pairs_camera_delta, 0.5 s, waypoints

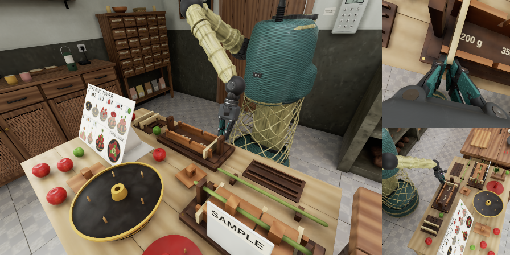R 150 40 819, -17 94 29, -77 -31 56, 11. Base. Camera 540, -5 -84 -54

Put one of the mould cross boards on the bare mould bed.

position x=+0 y=+1 z=+1 rotation rx=+0.5 ry=+0.1 rz=-0.2 grip=+17 | base forward=+0 left=+0 turn_left=+0.0
